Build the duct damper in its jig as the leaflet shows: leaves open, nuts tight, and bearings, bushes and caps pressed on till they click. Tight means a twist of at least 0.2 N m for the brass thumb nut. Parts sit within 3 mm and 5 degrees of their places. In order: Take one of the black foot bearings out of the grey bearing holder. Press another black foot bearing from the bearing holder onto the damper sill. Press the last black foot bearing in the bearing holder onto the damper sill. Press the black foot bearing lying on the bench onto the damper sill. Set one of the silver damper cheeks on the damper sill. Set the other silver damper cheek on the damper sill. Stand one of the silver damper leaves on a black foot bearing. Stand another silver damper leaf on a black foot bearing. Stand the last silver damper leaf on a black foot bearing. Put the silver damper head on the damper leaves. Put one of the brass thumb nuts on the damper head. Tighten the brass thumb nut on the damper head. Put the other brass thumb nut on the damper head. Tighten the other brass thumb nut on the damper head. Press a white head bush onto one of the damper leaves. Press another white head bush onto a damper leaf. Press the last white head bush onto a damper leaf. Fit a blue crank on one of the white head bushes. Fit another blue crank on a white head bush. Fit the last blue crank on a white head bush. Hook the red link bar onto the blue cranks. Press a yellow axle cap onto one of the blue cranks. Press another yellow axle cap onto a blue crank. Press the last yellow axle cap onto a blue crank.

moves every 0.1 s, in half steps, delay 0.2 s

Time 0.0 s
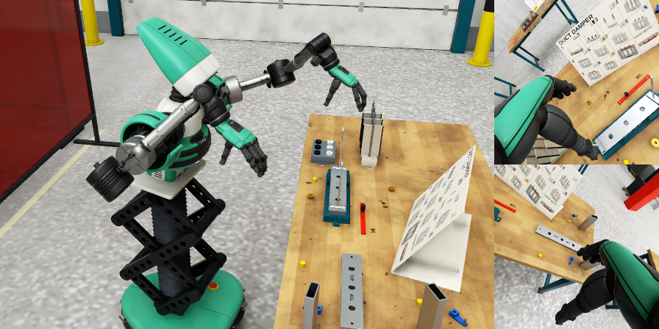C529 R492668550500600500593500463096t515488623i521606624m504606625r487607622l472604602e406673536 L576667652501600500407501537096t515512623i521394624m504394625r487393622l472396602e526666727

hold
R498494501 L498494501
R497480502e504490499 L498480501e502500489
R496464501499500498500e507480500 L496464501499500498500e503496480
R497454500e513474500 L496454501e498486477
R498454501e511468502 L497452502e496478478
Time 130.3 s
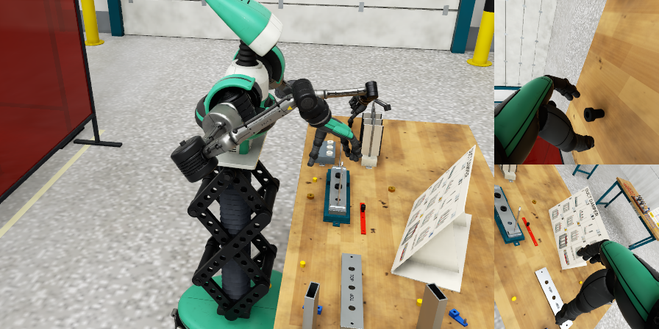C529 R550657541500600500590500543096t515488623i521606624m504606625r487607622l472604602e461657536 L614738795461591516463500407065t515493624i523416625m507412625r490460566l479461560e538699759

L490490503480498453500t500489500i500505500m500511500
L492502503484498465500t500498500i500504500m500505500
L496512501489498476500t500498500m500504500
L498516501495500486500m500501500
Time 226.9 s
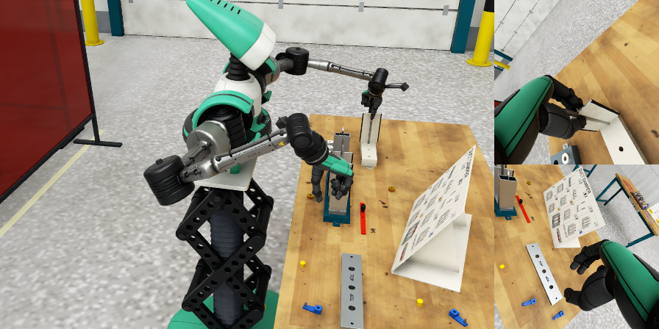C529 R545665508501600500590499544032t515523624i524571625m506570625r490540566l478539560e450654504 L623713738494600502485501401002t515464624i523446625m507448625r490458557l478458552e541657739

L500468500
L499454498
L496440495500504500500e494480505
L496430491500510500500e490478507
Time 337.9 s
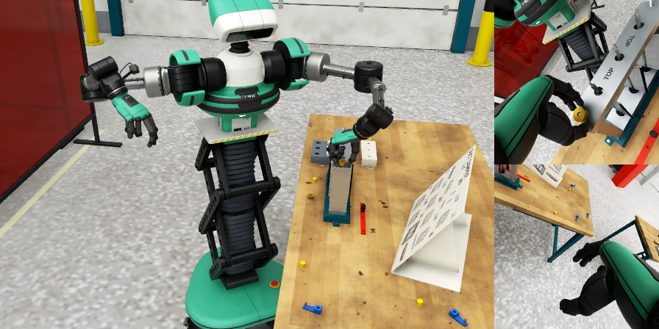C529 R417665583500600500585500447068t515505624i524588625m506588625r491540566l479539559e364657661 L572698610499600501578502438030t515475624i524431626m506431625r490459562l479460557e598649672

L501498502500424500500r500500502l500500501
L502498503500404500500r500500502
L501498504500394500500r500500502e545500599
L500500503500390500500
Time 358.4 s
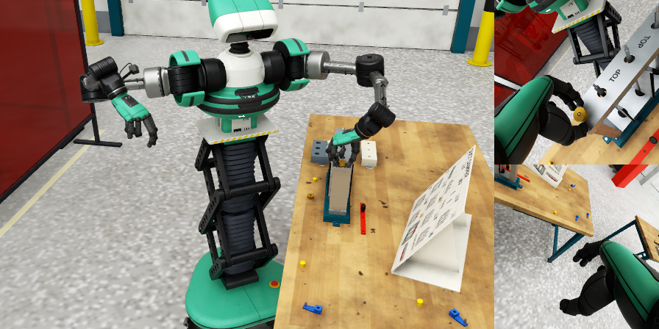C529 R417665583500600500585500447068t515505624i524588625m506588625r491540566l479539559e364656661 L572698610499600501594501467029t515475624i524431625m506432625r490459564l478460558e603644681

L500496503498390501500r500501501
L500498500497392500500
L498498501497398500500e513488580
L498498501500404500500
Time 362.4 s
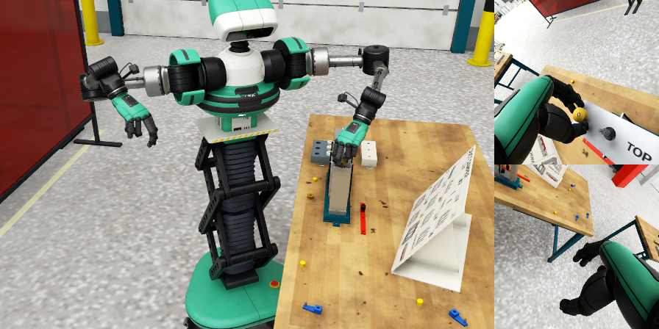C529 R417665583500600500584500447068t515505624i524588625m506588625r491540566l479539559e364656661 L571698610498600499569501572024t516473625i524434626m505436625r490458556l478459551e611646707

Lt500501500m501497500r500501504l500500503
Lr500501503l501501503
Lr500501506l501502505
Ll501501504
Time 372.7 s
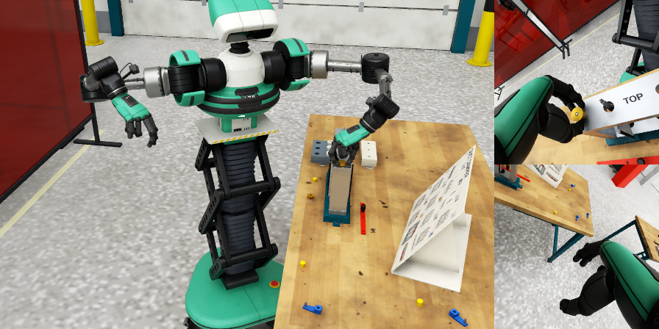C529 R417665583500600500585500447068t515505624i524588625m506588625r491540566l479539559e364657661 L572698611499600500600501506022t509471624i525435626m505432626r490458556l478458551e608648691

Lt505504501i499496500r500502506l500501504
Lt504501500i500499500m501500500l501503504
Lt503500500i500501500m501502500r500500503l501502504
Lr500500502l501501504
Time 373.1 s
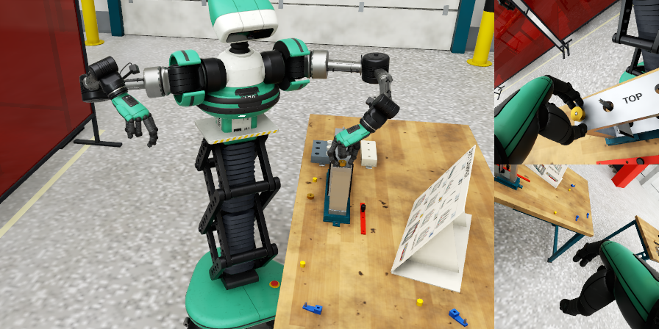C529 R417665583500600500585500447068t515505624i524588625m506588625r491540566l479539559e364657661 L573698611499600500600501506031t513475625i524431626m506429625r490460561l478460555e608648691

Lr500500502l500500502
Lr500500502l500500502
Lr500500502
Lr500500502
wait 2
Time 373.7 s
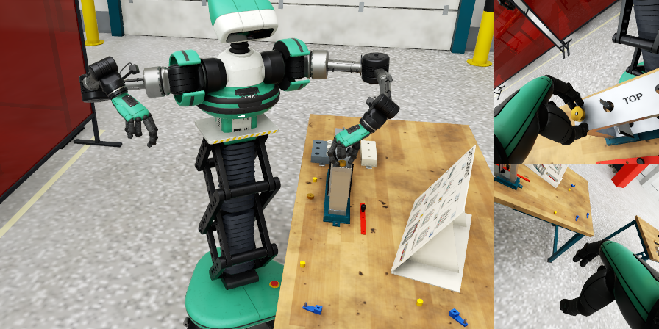C529 R417665583500600500585500447068t515505624i524588625m506588625r491540566l479539559e364657661 L572698611499600500600501506029t515475625i524431625m507430625r490460566l478461560e608648691

R508504504500498500500t500506500i500494500m500494500 L500492500
R520510510500494500500t500511500i500489500m500489500 L500484500
R540520517500490500500t500512500i500488500m500488500 L501468502
R558530524500484500500t500501500i500499500m500499500 L505456506500496500500e502478506
R575540533500480500500t500506499i499497499m500497499r500500499l500501499 L514442515500488500500
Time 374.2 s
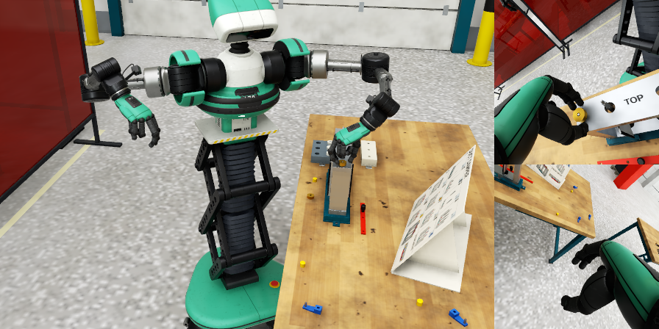C529 R422668585500600500587500450048t515515624i524578625m506578625r491540566l479539559e364657661 L572695611499600500600501506029t515475625i524431625m507431625r490460566l478461560e608647691

R588546541499476498500t499500500i500497500m500497500r499500500l500501500 L523432528500480500500
R595548543500474497500t500504500i500495500m500495500 L534426545500468500500
R597548542502474499500t500504500i500498500m500498500 L545428559502456499500
R598550544500474500500t501515498i499494499m500494499r500501498l500500498 L553432568502448499500
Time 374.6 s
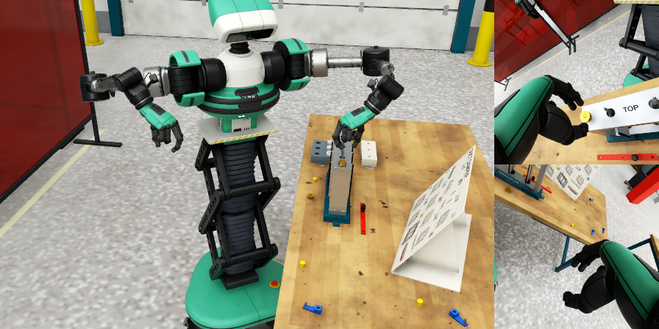C529 R440677593500600500594500465042t515517624i524575625m506575625r490540566l479539559e364656659 L577681617499600500598501521029t515475625i524431625m507431625r490460566l478461560e610643700

R598550544499472498500t500501500i500499500m500499500r501500500l500499500 L557438572503446500500
R597550542500472497500t501507499i500495500m500495499r500500499l500500499 L561448577501446502500
R596552541500474497500t500494501i500502501m500502501r500500501l500500501 L563460580500444500500
R596552541499474498500 L567476582502444499500
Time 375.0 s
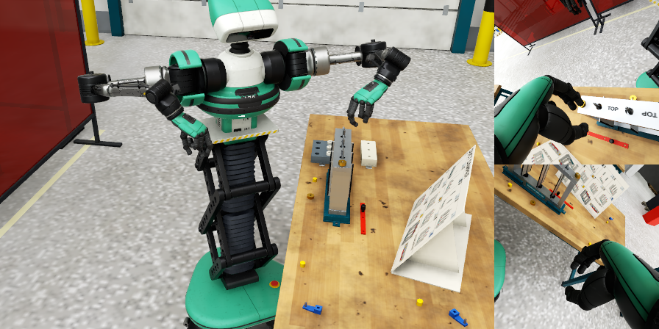C529 R460688602499600500599501485031t515525624i524571625m506571625r490540565l478539559e367653649 L589668633499600499582501557029t515475625i524432625m507431625r490460566l478461560e611645723

R597550542499474498500i500503500 L571488587502444499500
R597550542499474498500 L570496590502444499500
R598550541499474498500e568496404 L569498588503446500500e467544575
R597550539500474497500e579496405 L559498575503454500500e468542557
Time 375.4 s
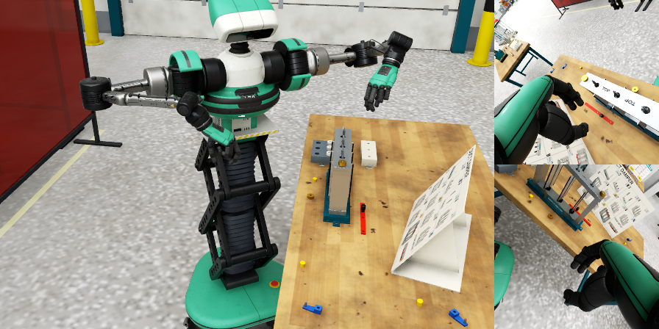C529 R481699611499600500600501504037t515521624i523573625m506573625r490540566l478539559e376652630 L604665651499600499551501586029t515475625i524432625m507431625r490460566l478461560e605653744

R596550538499474498500e591504411 L549500561502464499500
R597552539499474498500e603510417 L533500540502474499500
R597552539499474498500e610514427 L521500524502484499500
R597552539500474497500e617520439 L510500510
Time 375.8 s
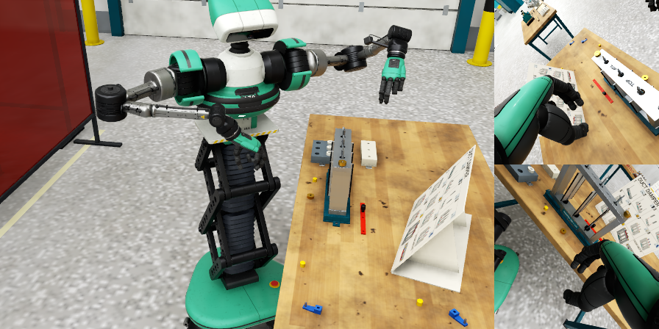C529 R502710620499600500597501524038t515521624i523573625m506573625r490540566l478539559e395652611 L614665665499600499524501597029t515475625i524432625m507431625r490460566l478461560e599660755

R599550538500474497500
R597552539499474498500
R597550539499474498500
R598552541499472498500
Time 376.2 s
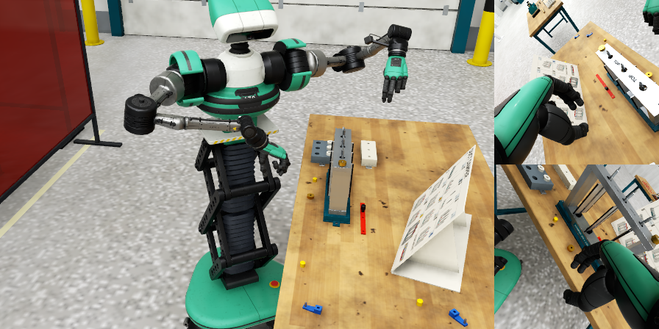C529 R523722629499600500591501542038t515521624i523573625m506573625r490540566l478539559e421658600 L615665666500600500522500598029t515475625i524432625m507431625r490460566l478461560e599661755

R597552539499474498500e618536501
R590554537500476497500e608536511
R581554531500478497500
R561550524499484498500
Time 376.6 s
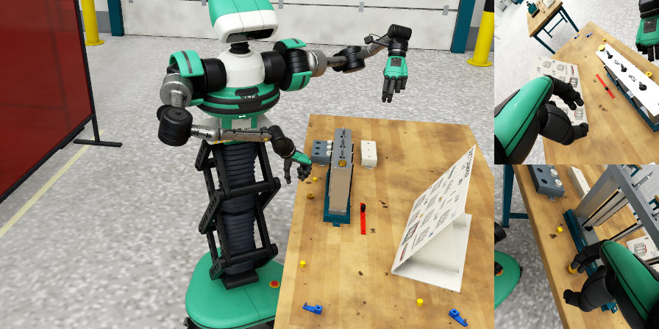C529 R543733638499600500581501559038t515521624i523573625m506573625r490540566l478539559e446666600 L615665666500600500522500598029t515475625i524432625m507431625r490460566l478461560e599661755

R542542516498490497500 L498498501
R523534508
R510522503499498498500
R502510499
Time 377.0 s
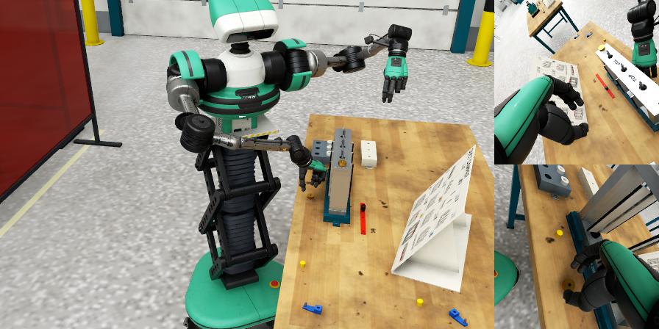C529 R553742642500600500576500565038t515521624i523573625m506573625r490540566l478539559e457673604 L615665666500600500522500598029t515475625i524432625m507431625r490460566l478461560e599661755

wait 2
R500500500
hold
R499502498
R500502497
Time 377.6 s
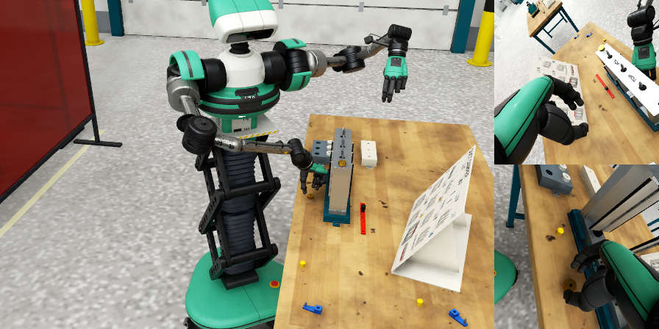C529 R553744642500600500575500566038t515521624i523573625m506573625r490540566l478539559e458674604 L615665666500600500522500598029t515475625i524432625m507431625r490460566l478461560e599661755

R501504494
R502506493
R501508494
R499508496
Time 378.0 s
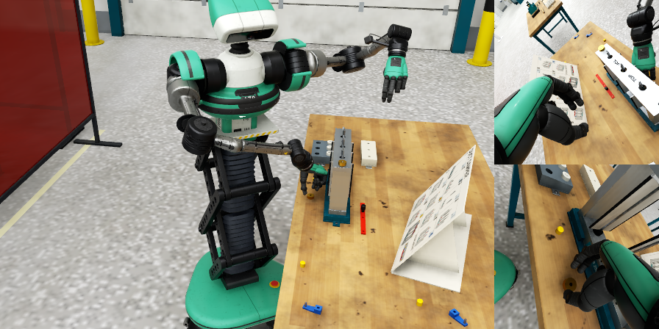C529 R553745641500600500576500566038t515521624i523573625m506573625r490540566l478539559e458674605 L615665666500600500522500598029t515475625i524432625m507431625r490460566l478461560e599661755

R500510497
R499510498
R500510500
R500510500
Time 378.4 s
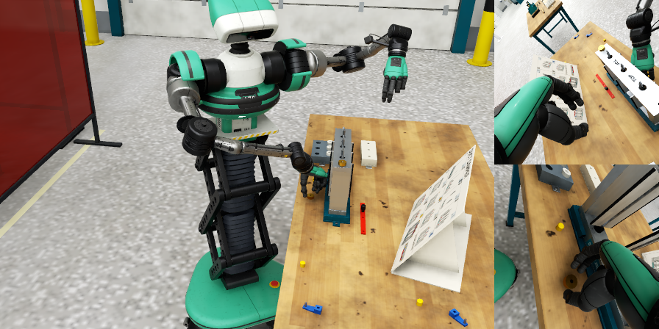C529 R553747641500600500575500566038t515521624i523573625m506573625r490540566l478539559e458676605 L615665666500600500522500598029t515475625i524432625m507431625r490460566l478461560e599661755

R502510499
R500510497
R502510496
R503510498
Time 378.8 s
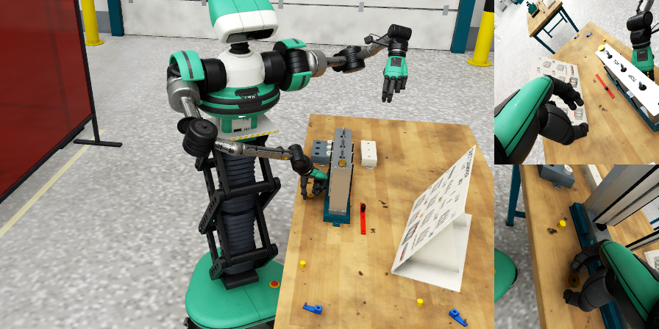C529 R553749640500600499575500566038t515521624i523573625m506573625r490540566l478539559e458677606 L615665666500600500522500598029t515475625i524432625m507431625r490460566l478461560e599661755

R500500500
R497498500
Rm500502500
Rm500501500
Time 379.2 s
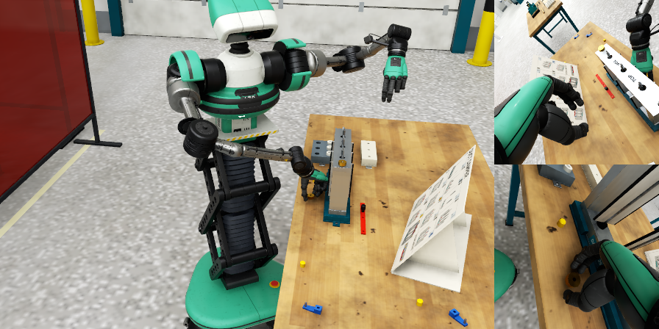C529 R553750640500600500575500566038t515520624i524573625m506573625r490540566l478539559e458677606 L615665667500600500522500598029t515475625i524432625m507431625r490460566l478461560e599661755

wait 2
Rt500502500i500499500m500499500
Rt500505500i500496500m500495500
Rt500505500
Rt500505500i500496500m500495500
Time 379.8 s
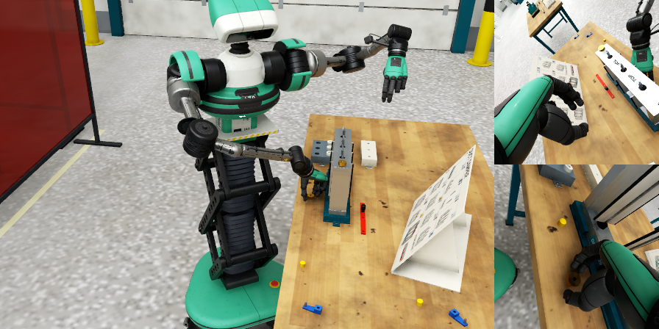C529 R553750640500600499575500566034t515522624i523571625m506572625r490540566l478539559e458677606 L615665666500600500522500598029t515475625i524432625m507431625r490460566l478461560e599661755

Rt500504500i500496500m500495500
Rt500504500i500496500m500495500
Rt499504500i500496500m500495500
Rt499504500i500496500m500495500
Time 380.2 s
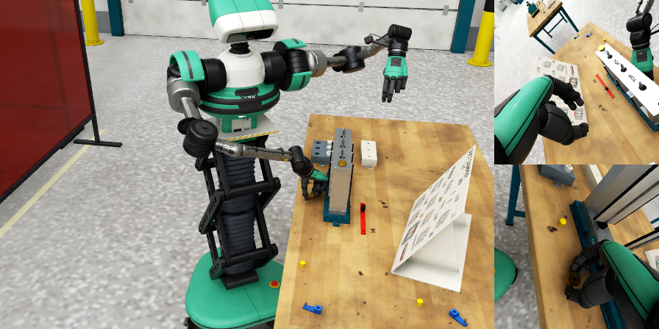C529 R553750640500600499575500566023t516528624i523566625m506565625r490540566l478539559e458677606 L615665666500600500522500598029t515475625i524432625m507431625r490460566l478461560e599661755

Rt500499500i500496500m500500499
Ri500495500m500501499
Rt500506499i500499500m500497499
Rt501512497i499499499m500494499r500500497l501500498
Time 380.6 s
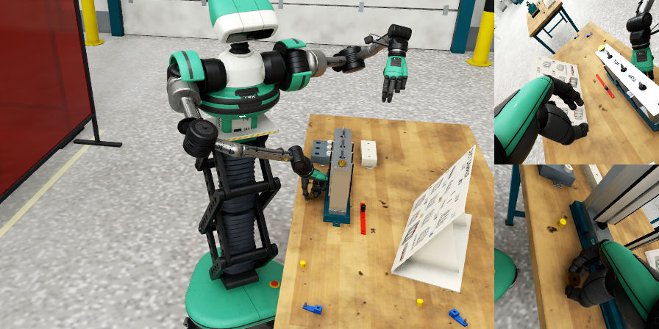C529 R553750640500600499575500566021t515527625i524562626m506564625r490540566l478539559e458677606 L615665666500600500522500598029t515475625i524432625m507431625r490460566l478461560e599661755

Rt501509498i500500499m500496499
Ri500498499r500500497l501500497
Rt500508498i500497499m500495498r500500497
Rt500509498l500500498
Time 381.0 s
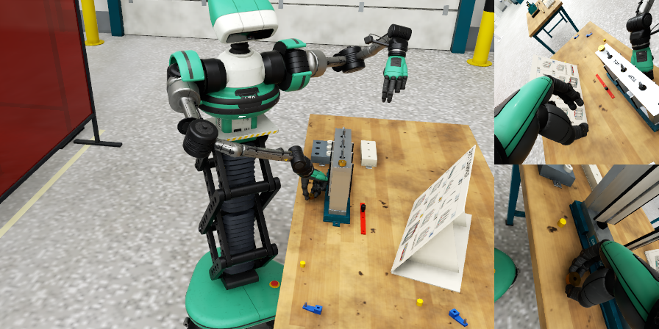C529 R553750640500600499575500566019t516529624i524563625m506563625r490540562l479539556e458677606 L615665666500600500522500598029t515475625i524432625m507431625r490460566l478461560e599661755

Rr500500497l500500498
Rl500501498
Rr500501497l501501498
hold
Rl500501498
hold
Rr499501499
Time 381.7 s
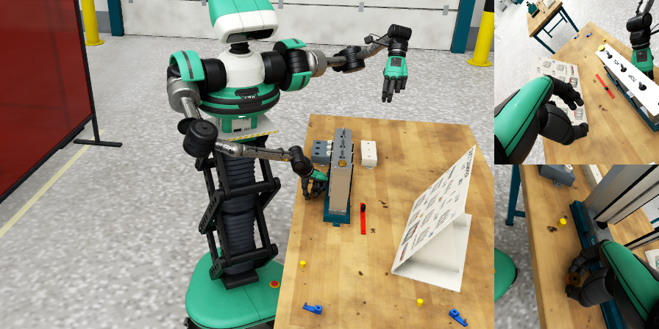C529 R553750640500600499575500566019t516530625i524563625m506563625r490541558l479541552e458677606 L615665666500600500522500598029t515475625i524432625m507431625r490460566l478461560e599661755

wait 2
R500492500r500501499
R500484500
R500468500
R500452500500498500500
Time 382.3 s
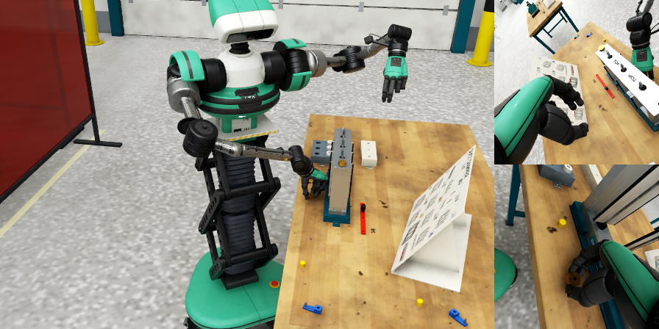C529 R553747640500600499575500566019t516530625i524563625m506563625r490542557l478541552e458677605 L615665666500600500522500598029t515475625i524432625m507431625r490460566l478461560e599661755

R500430500500496500500
R502414499500494500500e496458488
R500398497500492500500e498450487
R499392498501490502500t500510497i499496499m500494497e499448488
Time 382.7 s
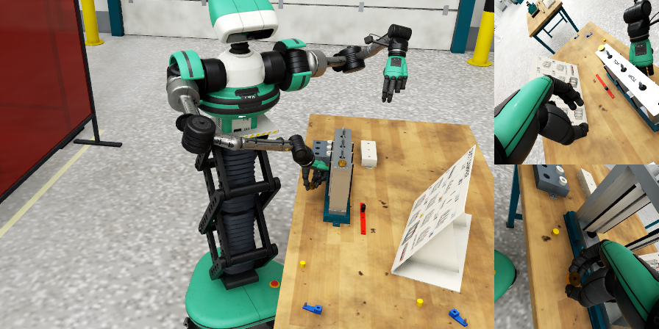C529 R554734640500600499574500568019t516530625i524563625m506563625r490542557l478541551e457670603 L615665666500600500522500598029t515475625i524432625m507431625r490460566l478461560e599661755

R500388500501488502500t500509498i499497499m500494498
R502384499500488500500t500510497i499496499r500501499
R502384499500488500500t500511497m499493498
R502386499501488502500t500512497e510452500
